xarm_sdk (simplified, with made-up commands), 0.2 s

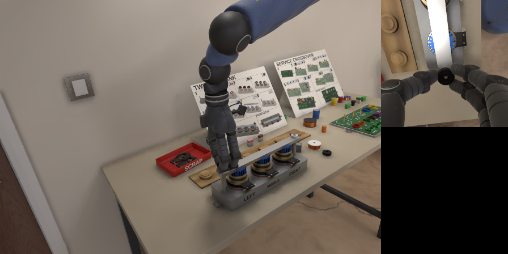R 719 153 995, -1 0 -100, -93 37 1, 17, tips 0 -21 176, 15 19 176, -15 19 176. Base. Camera 296 594 1382, 71 -58 -40, -66 -74 -11
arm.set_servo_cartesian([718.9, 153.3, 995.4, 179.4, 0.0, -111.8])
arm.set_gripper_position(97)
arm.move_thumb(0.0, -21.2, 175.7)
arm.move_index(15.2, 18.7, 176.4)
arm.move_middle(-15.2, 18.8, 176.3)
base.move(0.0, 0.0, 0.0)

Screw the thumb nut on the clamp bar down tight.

arm.set_servo_cartesian([717.2, 153.1, 996.4, 179.5, -0.2, -134.8])
arm.set_gripper_position(9)
arm.move_thumb(0.0, 14.3, 156.2)
arm.move_index(15.2, -6.2, 165.4)
arm.move_middle(-15.2, -6.1, 165.4)
base.move(-0.1, 0.0, 0.0)
